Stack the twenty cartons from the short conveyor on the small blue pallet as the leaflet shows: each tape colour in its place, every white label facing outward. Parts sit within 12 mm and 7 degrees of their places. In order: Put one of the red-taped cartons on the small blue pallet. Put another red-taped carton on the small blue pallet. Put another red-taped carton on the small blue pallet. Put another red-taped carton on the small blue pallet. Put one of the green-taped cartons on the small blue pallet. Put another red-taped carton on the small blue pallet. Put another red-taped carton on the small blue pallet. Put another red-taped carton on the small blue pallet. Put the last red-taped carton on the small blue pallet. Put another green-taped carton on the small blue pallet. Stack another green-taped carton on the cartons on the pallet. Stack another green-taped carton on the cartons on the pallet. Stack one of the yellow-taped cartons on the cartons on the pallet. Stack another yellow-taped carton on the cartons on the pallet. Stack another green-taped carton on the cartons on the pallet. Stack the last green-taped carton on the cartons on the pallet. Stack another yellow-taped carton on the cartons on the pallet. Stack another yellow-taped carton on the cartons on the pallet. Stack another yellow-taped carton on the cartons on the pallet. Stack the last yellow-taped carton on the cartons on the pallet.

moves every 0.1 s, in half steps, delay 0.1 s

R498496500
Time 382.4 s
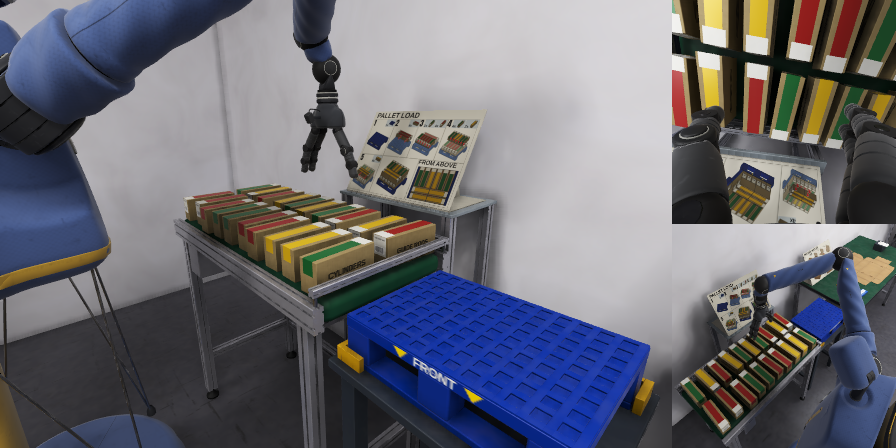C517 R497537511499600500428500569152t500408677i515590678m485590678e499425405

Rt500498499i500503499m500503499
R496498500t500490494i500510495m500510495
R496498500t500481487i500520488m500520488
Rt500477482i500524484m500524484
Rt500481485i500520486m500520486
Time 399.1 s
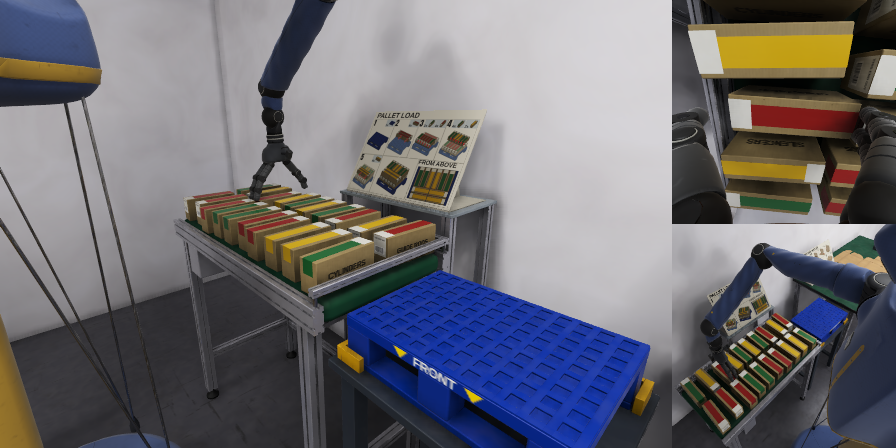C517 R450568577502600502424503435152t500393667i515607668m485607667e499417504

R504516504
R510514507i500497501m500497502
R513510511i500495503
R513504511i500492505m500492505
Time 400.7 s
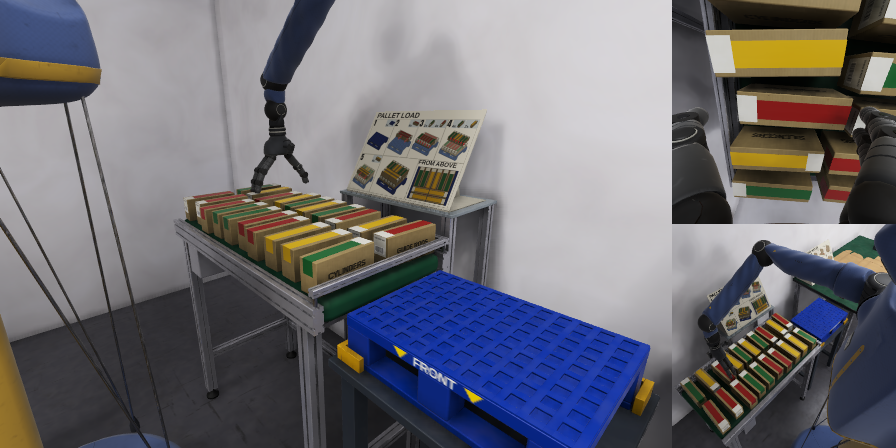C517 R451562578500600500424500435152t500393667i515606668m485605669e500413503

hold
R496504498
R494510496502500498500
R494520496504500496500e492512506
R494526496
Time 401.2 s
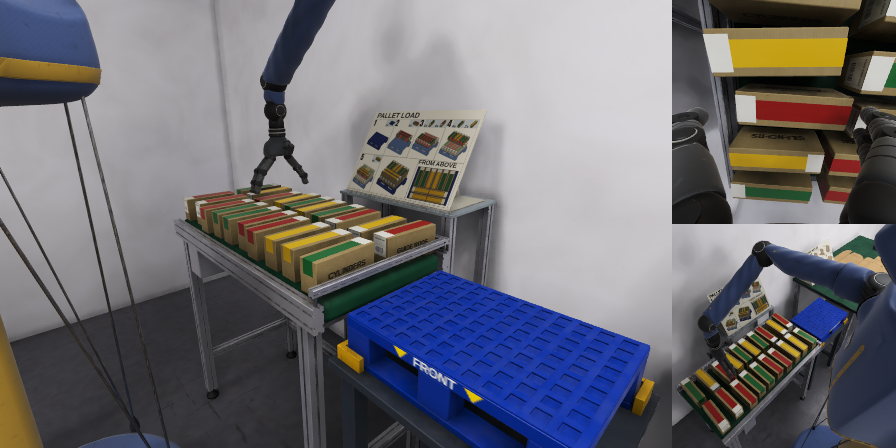C517 R451564577501600501424501435152t500393667i515606668m485605668e500415503

R496530496502500498500
R498530498
R500522502
R502518502
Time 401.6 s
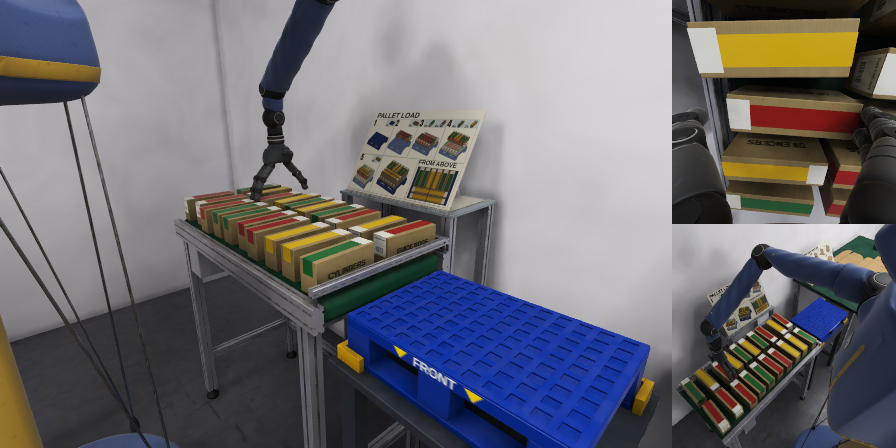C517 R451569577501600501424502435152t500393667i515608667m485608667e499418504

R506516506i500497502
R511512509i500495503m500495503
R511506509i500493505m500493505
R510498507i500489506m500489506
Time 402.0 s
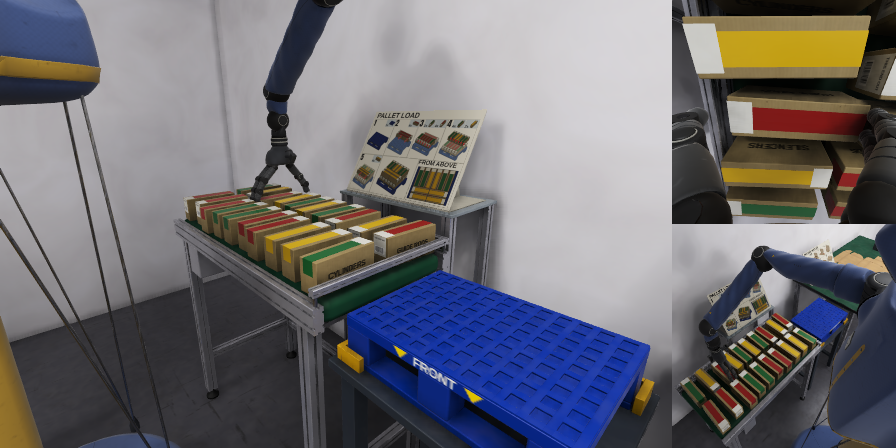C517 R452571579499600500424499435152t500393667i515614663m485614663e498419504

R508486506i500486508m500487508
R504474502i500485508m500485508
R496466498i500488507m500488507
R490462495502500498500m500492504
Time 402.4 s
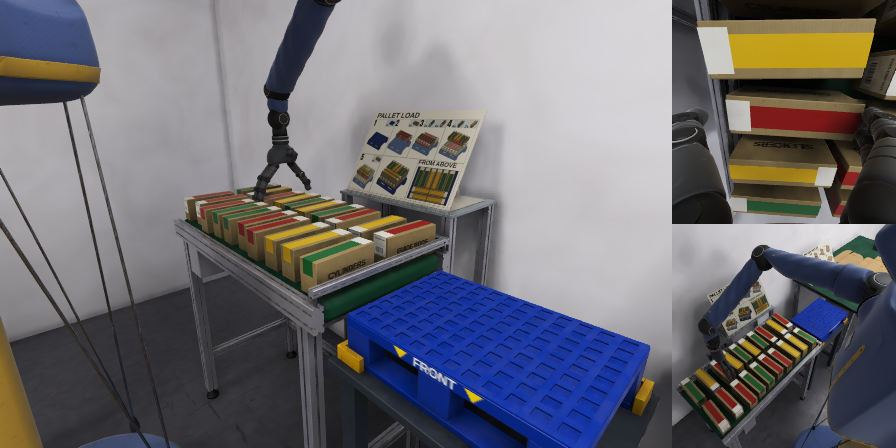C517 R453568579501600501424502435152t500393667i515603669m485604669e499417503

R485468489498500502500i500501500m500501500
R487476489i500506497m500506497e500488502
R492484492
R494492496498500500500i500505497m500505497
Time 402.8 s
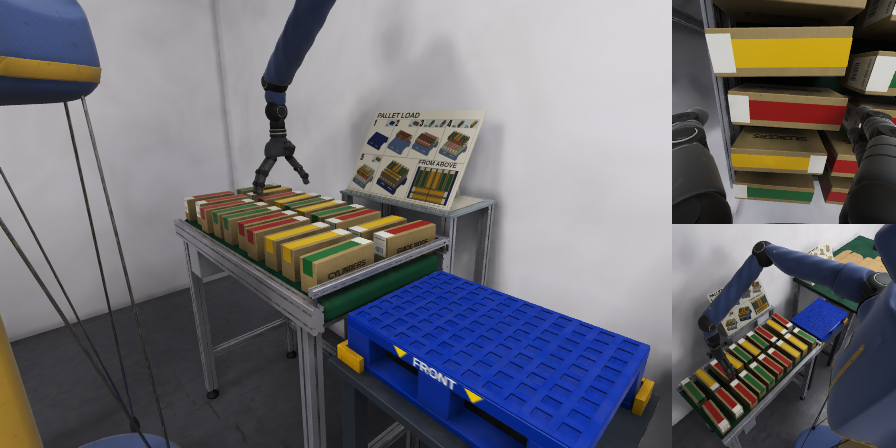C517 R451562578500600501424501435152t500393667i515603670m485603670e500413503

hold
hold
hold
hold
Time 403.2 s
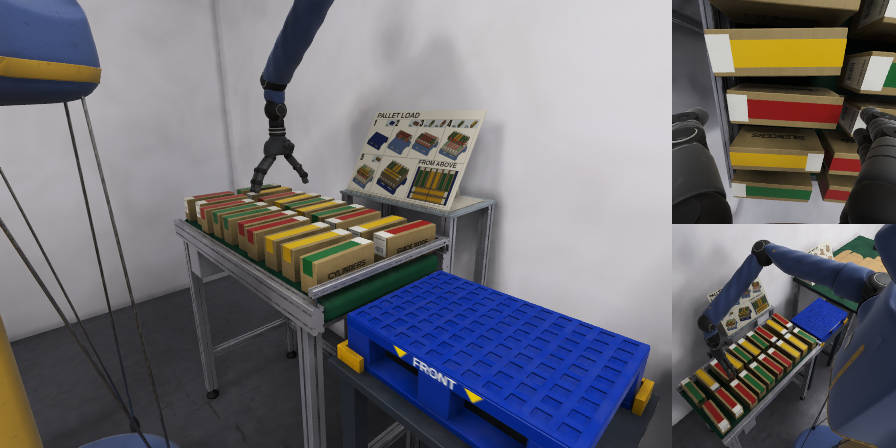C517 R451562578500600500424500435152t500393667i515606668m485606668e500413503

R498502500
R498508500
R500518500
R500526500
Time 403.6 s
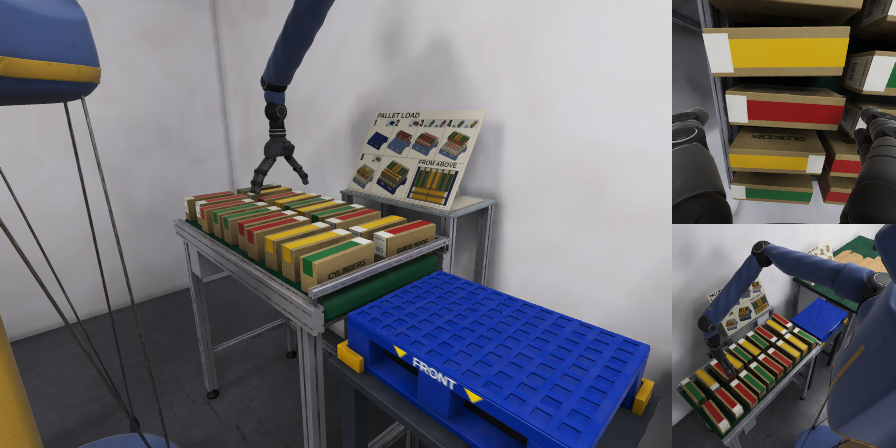C517 R451564578500600500424500435152t500393667i515606668m485606668e500415503

R500530498
R498528498
R496528498
R496524500
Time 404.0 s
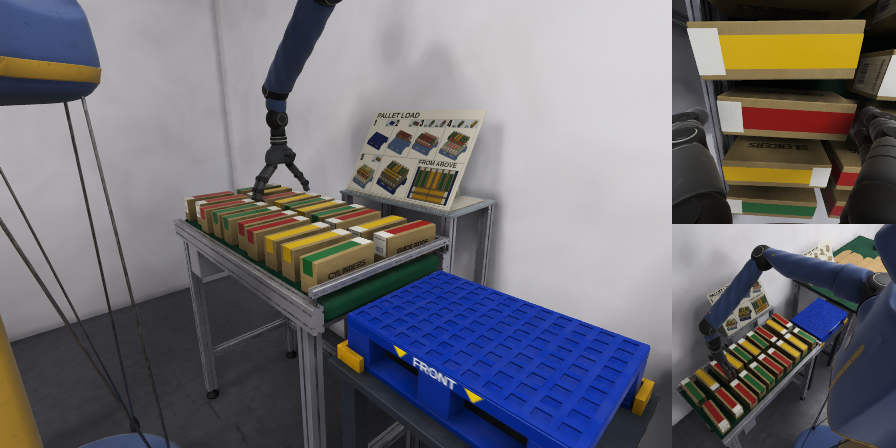C517 R452571578500600500424500435152t500393667i515606668m485606668e498419504

R498516500
R498508498
R498502498
R498500498
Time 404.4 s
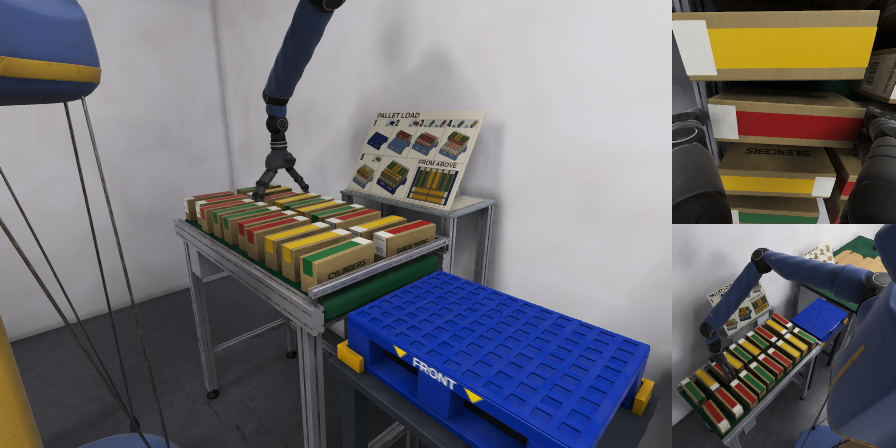C517 R452574578500600500424500435152t500393667i515606668m485606668e498421504

hold
hold
Rt500504503i500496503m500496503
R498498498t500512508i500488508m500488508
Ri500488508m500488508
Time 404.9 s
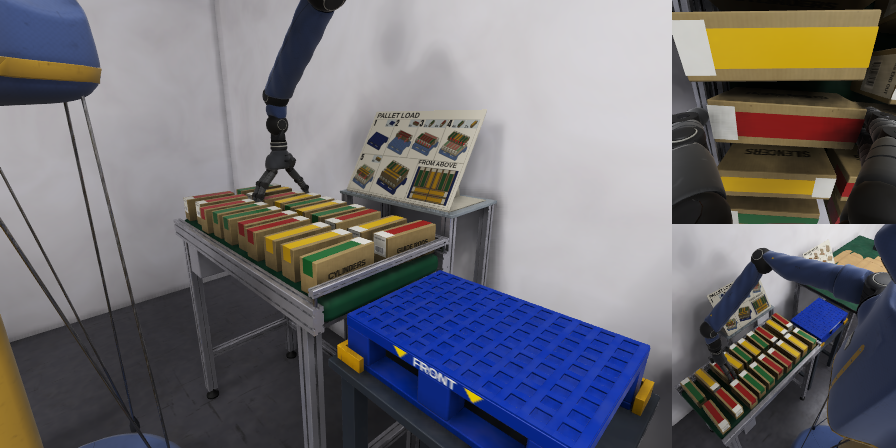C517 R452574578500600500424500435152t500394668i515605669m485605669e498422504

Rt500512507i500500499m500500499
Rt500504501i500495502m500494502
Rt500516506i500485506m500485506
Rt500527509i500473511m500473511
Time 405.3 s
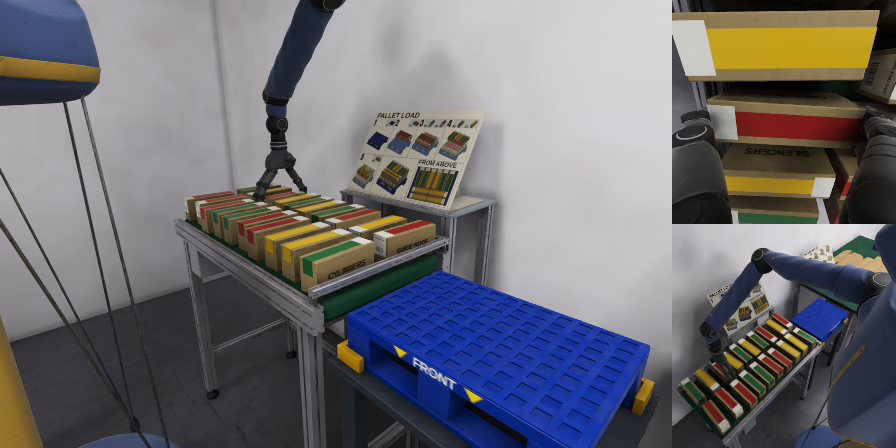C517 R452574578500600500424500435152t500401672i515603670m485603670e498422504

Rt500531510i500470511m500471511
hold
R500492500i500473510
R500480500
R498452500e510470493
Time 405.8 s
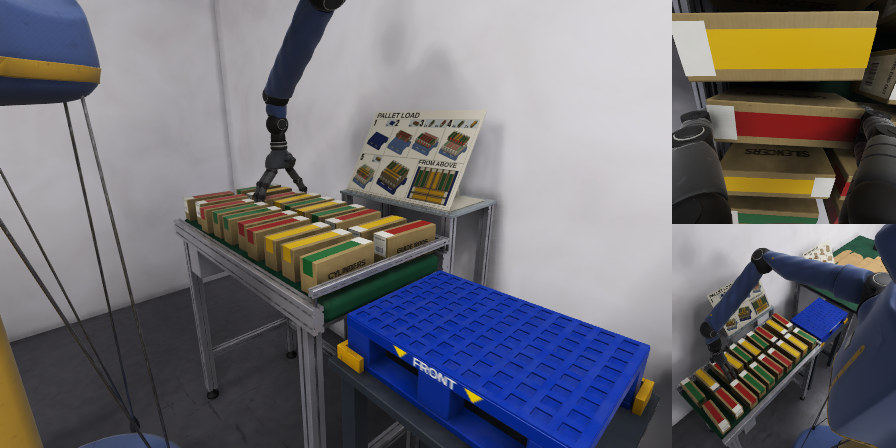C517 R452573578500600500424500435152t500403673i515600672m485600672e498421504

R496418500e512448495
R496384500e517430489
R498372494500502500500e523424479
R511380479500506502500
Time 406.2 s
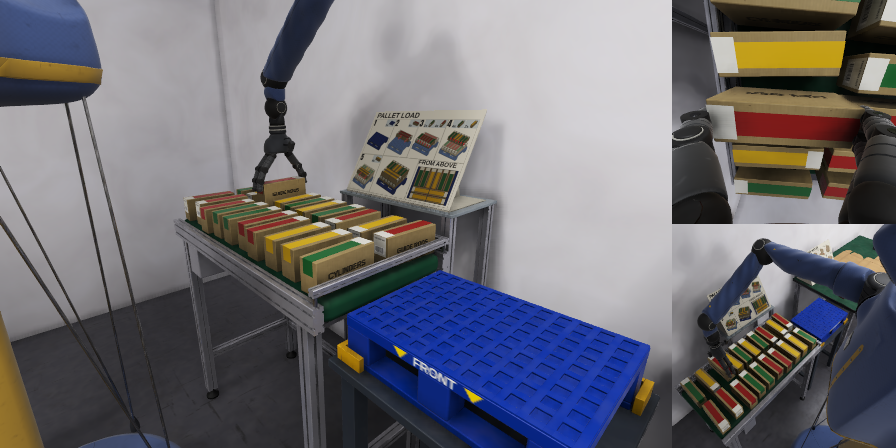C517 R452553577500600501424501435152t500403673i515600672m485600672e503407501

R524404461498508502500
R546436433498514500500
R561460412498520500500e561478414
R570482394498524500500e564488402
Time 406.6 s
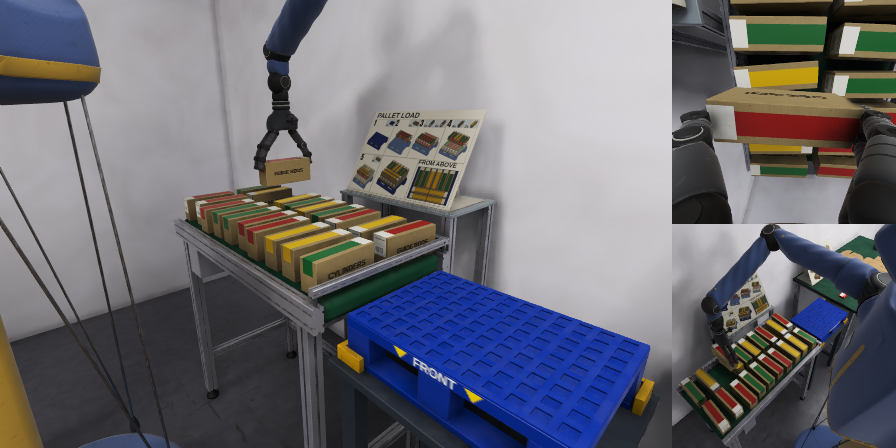C517 R461540564500600501418501443152t500403673i515600672m485600672e514399486

R572488392498524500500
R573492387498526500500
R573492387498526500500e557502378
R575492385498526500500e551500375
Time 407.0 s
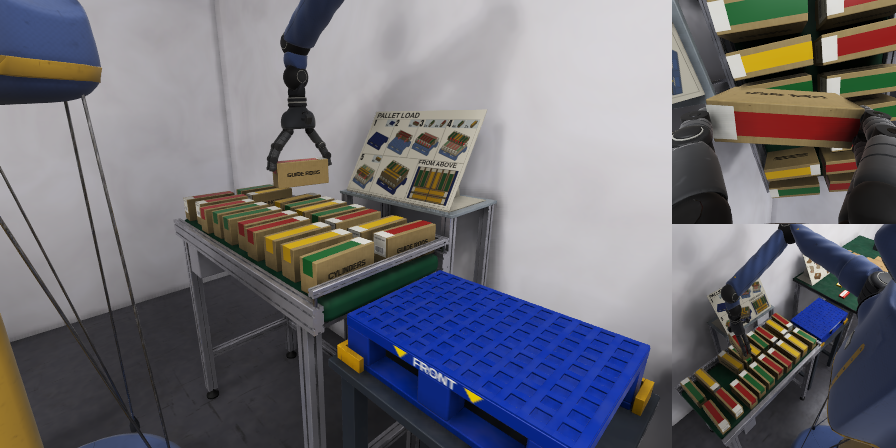C517 R477539541500600500409500460152t500403673i515600672m485600672e527398462

R575492387500524500500e546500367
R575492387500524500500e538502367
R575492385498526500500e532506362
R575492385498526500500e524508362
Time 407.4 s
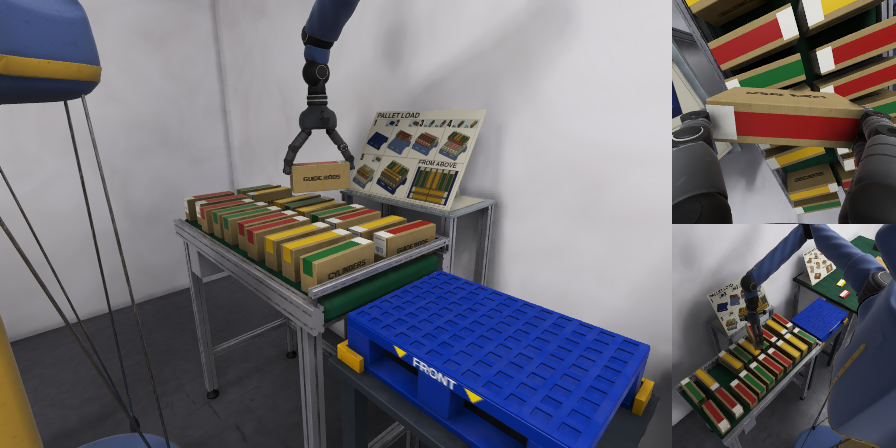C517 R494538518500600501403500477152t500403673i515600672m485600672e536398433

R575492385498526500500e517508357
R573490387500526500500e508508361
R573494387500526500500e501514358
R573492387498524500500
